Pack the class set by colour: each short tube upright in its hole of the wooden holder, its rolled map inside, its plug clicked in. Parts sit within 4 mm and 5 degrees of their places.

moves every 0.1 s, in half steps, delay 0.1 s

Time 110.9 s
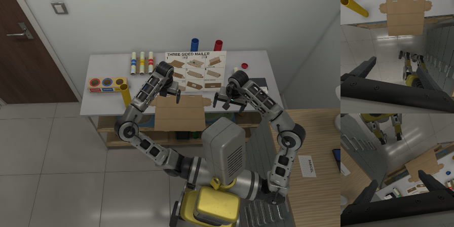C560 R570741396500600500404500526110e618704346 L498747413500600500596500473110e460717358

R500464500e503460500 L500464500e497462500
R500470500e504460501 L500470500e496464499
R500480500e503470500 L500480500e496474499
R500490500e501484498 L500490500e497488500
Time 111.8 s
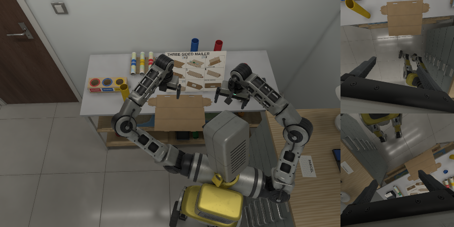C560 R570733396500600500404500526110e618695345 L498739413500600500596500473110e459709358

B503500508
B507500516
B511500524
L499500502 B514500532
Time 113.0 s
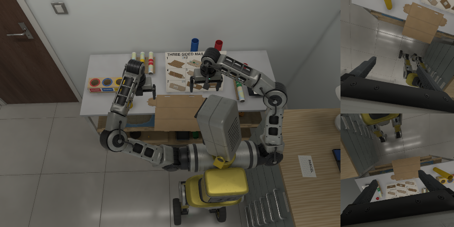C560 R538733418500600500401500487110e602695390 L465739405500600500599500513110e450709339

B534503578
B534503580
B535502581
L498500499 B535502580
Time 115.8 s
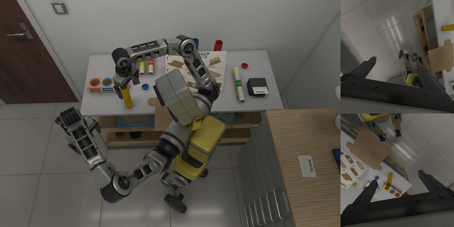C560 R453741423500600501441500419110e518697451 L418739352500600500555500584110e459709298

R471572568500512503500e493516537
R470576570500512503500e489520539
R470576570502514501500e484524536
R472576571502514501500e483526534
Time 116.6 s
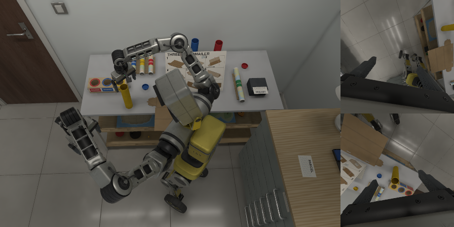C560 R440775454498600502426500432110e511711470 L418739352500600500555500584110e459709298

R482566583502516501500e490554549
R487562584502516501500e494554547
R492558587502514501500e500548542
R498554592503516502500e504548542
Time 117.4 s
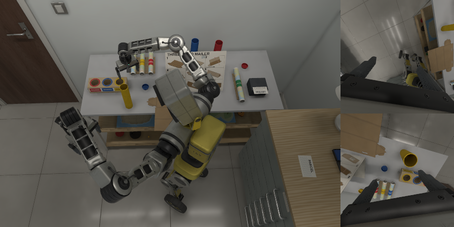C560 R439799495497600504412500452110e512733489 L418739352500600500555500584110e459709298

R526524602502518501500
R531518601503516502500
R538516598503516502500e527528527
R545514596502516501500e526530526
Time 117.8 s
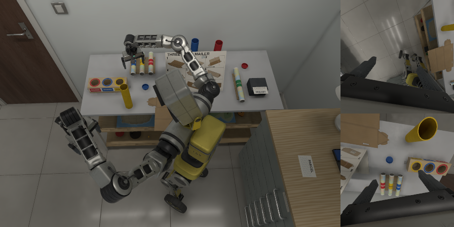C560 R446803517497600506406499465110e517740495 L418739352500600500555500584110e459709298

R549512596503518500500
R554510593503518500500
R561510587502516501500
R566508584502516501500
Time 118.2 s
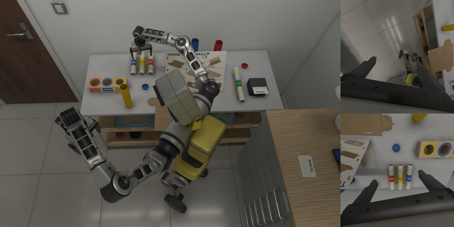C560 R458806538497600508403499477110e523744499 L418739352500600500555500584110e459709298

R571506580503518500500
R576506576503518500500
R578504573504516501500
R583502569503516500500
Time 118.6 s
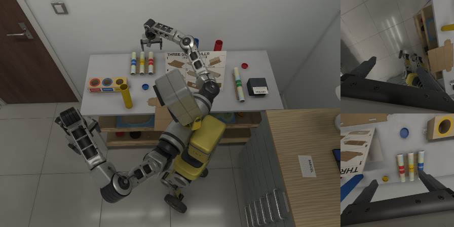C560 R475807555498599510400499490110e530747503 L418739352500600500555500584110e459709298

R587500564503516500500
R590500557503516500500
R593500552503516500500
R596498548503516500500
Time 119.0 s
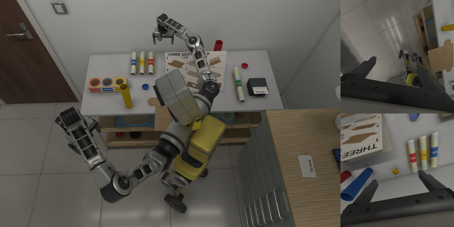C560 R495807569500599512400499503110e540749506 L418739352500600500555500584110e459709298

R599498544503516500495
R601500538501516498500
R603502532501516498496
R603500527503516500500
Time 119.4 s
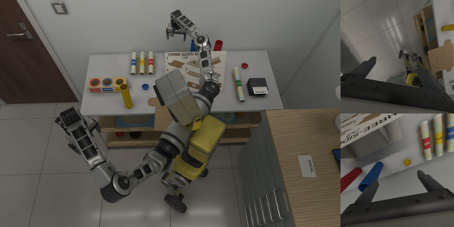C560 R518807577502599513401500515101e551750507 L418739352500600500555500584110e459709298

R605500521503516500496
R606500517501516498500
R607500512501516498496
R607500508501516498500
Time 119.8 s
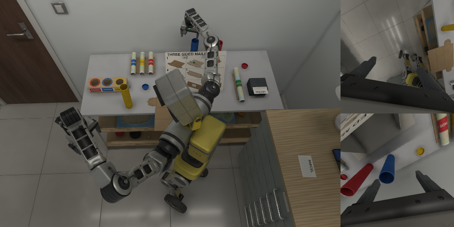C560 R541807581504599514404500527093e565751506 L418739352500600500555500584110e459709298

R608500503501516498495
R608500501503516500500
R607500498503516500495
R608500496501516498500
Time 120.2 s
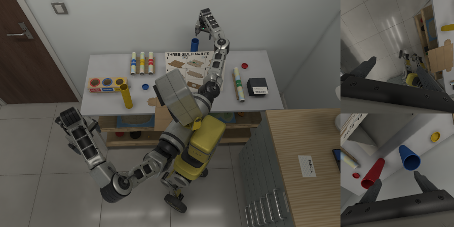C560 R566807582506599515408499539083e578754503 L418739352500600500555500584110e459709298

R607502495501516498495
R598510496501514498500
R583516498501512498500
R553520498501508498500
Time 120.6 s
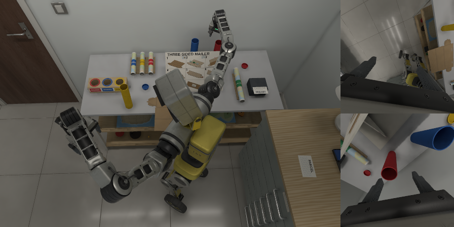C560 R587809581508599515413500549078e585757501 L418739352500600500555500584110e459709298

R523522499
R507514500500502500500
hold
hold
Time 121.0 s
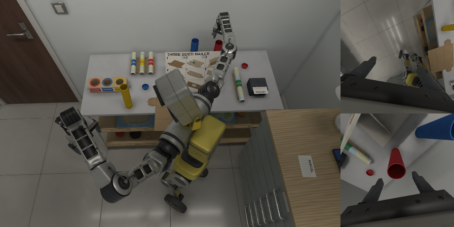C560 R590812581508599515414500551078e586758500 L418739352500600500555500584110e459709298

hold
R497510500
R498522499
R500538497
R500550497
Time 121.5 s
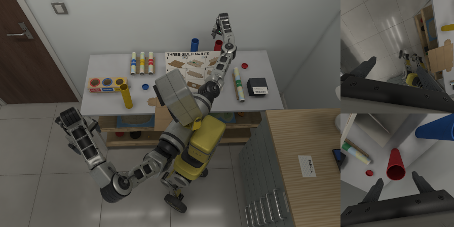C560 R590816581508599515414500550078e586759500 L418739352500600500555500584110e459709298

R498548499
R497538500
R498528499
R501520498
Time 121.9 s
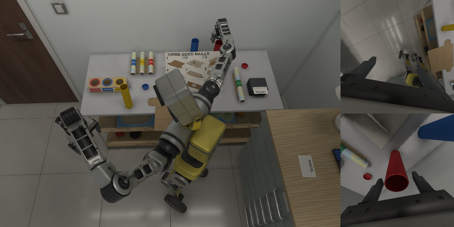C560 R590825580509599515414500550078e585760501 L418739352500600500555500584110e459709298

R500510500500500500500
hold
R500500500
R500500500500500500473
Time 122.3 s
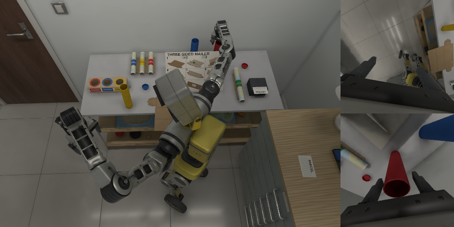C560 R590827580509599515414500550078e584761501 L418739352500600500555500584110e459709298

hold
hold
hold
hold
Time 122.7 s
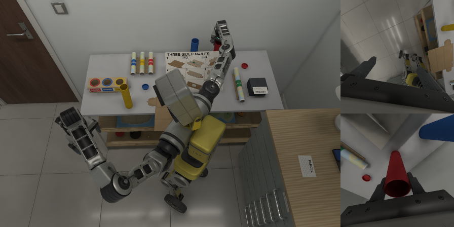C560 R590827580509599515414500550053e584761501 L418739352500600500555500584110e459709298

R500500500500500500497
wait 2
R500486500
R500468500
R498442499
R494420498500498500500
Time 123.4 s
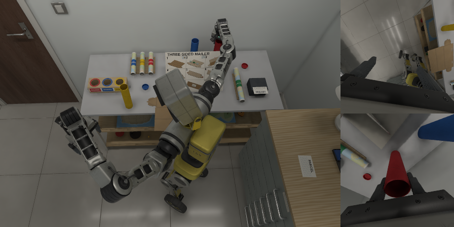C560 R590820580509599515414500550053e586760500 L418739352500600500555500584110e459709298

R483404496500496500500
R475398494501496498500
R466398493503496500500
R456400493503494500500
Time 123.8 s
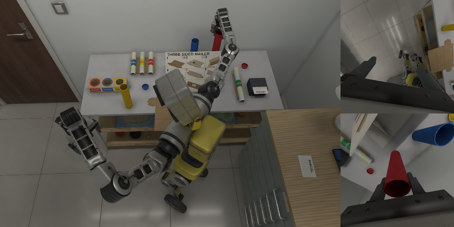C560 R584798579508598516412499548053e587757499 L418739352500600500555500584110e459709298

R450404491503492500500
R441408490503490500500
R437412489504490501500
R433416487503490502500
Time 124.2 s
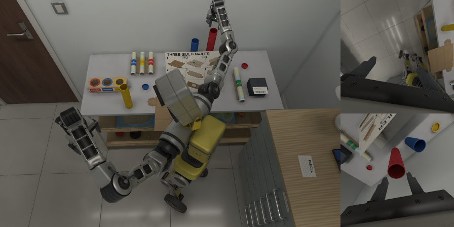C560 R572777577507598520409498542051e583751501 L418739352500600500555500584110e459709298

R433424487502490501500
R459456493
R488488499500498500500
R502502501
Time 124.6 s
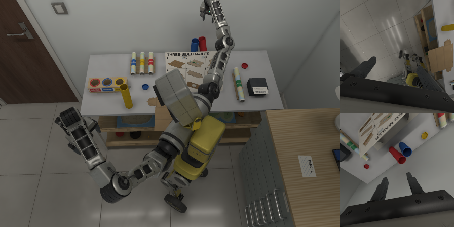C560 R563767575506598521407497537051e578746502 L418739352500600500555500584110e459709298

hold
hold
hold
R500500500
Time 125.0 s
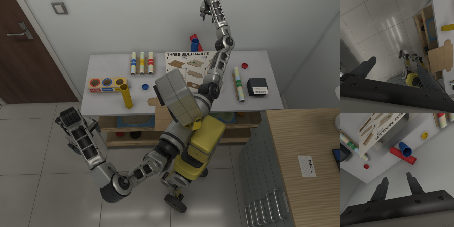C560 R563767575505598521407497537051e578746502 L418739352500600500555500584110e459709298

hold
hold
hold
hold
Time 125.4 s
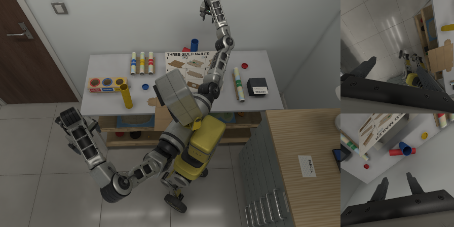C560 R563767575505598521407497537051e578746502 L418739352500600500555500584110e459709298

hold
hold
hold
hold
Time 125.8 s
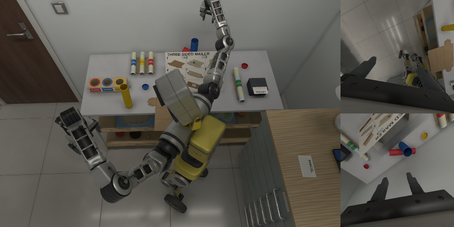C560 R563767575505598521407497537051e578746502 L418739352500600500555500584110e459709298

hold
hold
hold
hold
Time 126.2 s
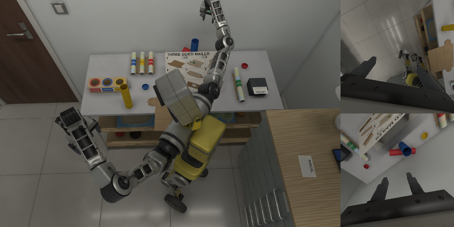C560 R563767575505598521407497537051e578746502 L418739352500600500555500584110e459709298

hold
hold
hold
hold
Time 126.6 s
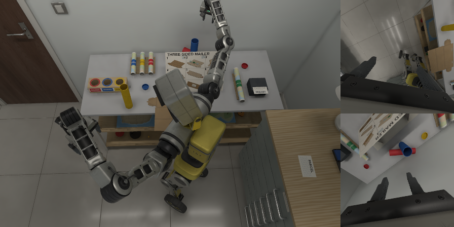C560 R563767575505598521407497537051e578746502 L418739352500600500555500584110e459709298

hold
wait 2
R496512502500500500503
R491526506500498500508
R482548514498496499500
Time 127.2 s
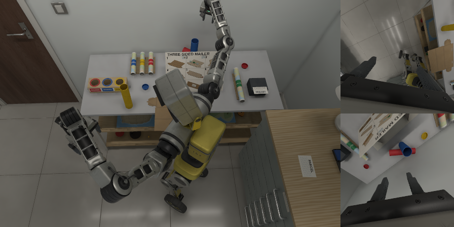C560 R562769575505598521407497537059e579747502 L418739352500600500555500584110e459709298

R472568519497494500508
R465584522497492500500
R465594522497490498506
R464596523497490498500
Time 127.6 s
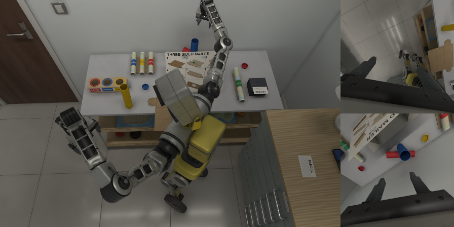C560 R556785579505598519405499532073e575751504 L418739352500600500555500584110e459709298

R464594523497492500505
R469586520499492502500
R476578517499494502500
R486556510
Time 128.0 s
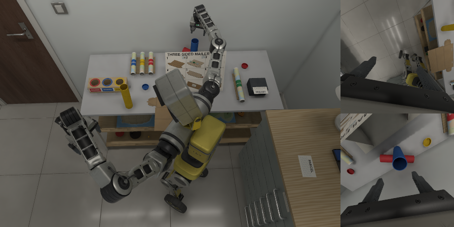C560 R549805584504598517403500526078e567755506 L418739352500600500555500584110e459709298

R493534503500498500500
R499514502
R500504500
hold
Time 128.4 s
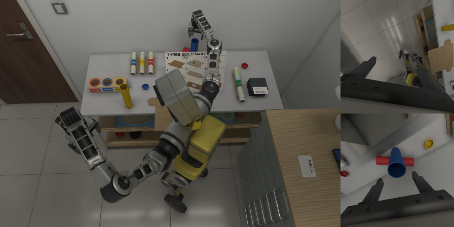C560 R547812585504598517403500525078e566757507 L418739352500600500555500584110e459709298

hold
R500508497
R496520495
R496538495
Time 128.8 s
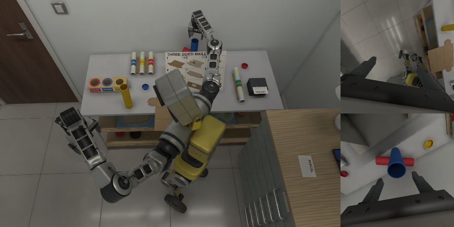C560 R547813585504598517403500525078e567758506 L418739352500600500555500584110e459709298

R498552496
R500550497
R501540498
R500528500
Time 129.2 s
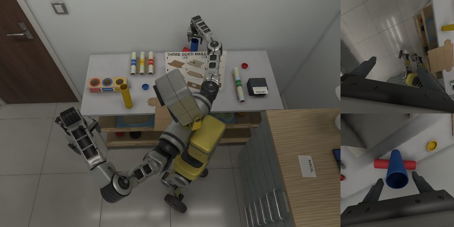C560 R547824584504598517403500525078e567761506 L418739352500600500555500584110e459709298

R500520500
R500510500
hold
hold
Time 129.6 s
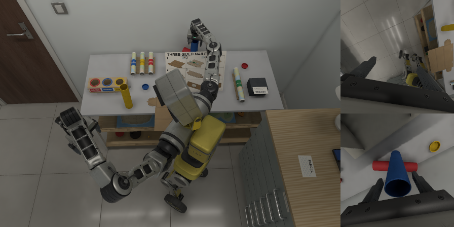C560 R547827584504598517403500525078e566762507 L418739352500600500555500584110e459709298

R500500500500500500473
hold
hold
hold
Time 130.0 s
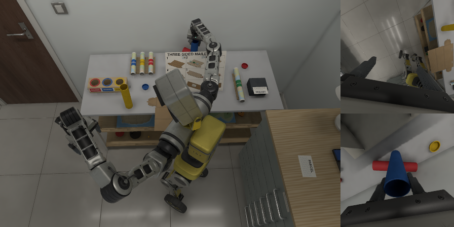C560 R547827584504598517403500525053e566762507 L418739352500600500555500584110e459709298

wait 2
R500488500
R498474499
R490452493500502500500
R479432488503502500500
